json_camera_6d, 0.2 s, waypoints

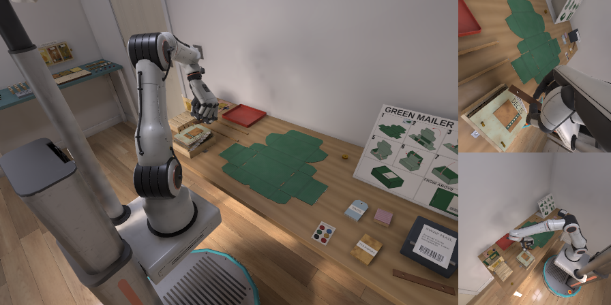R -133 -143 1190, -31 84 44, 84 46 -29, 5, tips 25 47 155, 26 82 156, 9 64 89, -14 61 79, -31 59 72. Base. Camera 749, -10 -79 -60
{"arm": {"position": [-0.133, -0.143, 1.190], "rotation": [0.452, -0.277, 0.848, 0.836, 0.463, -0.294], "gripper": 0.005, "thumb": [0.025, 0.047, 0.155], "index": [0.026, 0.082, 0.156], "middle": [0.009, 0.064, 0.089], "ring": [-0.014, 0.061, 0.079], "little": [-0.031, 0.059, 0.072]}, "base": [0.000, 0.000, 0.000]}

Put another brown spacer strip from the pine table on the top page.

{"arm": {"position": [-0.163, -0.144, 1.212], "rotation": [0.549, -0.321, 0.771, 0.813, 0.420, -0.404], "gripper": 0.000, "thumb": [0.025, 0.060, 0.150], "index": [0.028, 0.071, 0.151], "middle": [0.009, 0.063, 0.089], "ring": [-0.014, 0.062, 0.079], "little": [-0.030, 0.059, 0.073]}, "base": [0.000, 0.000, 0.000]}
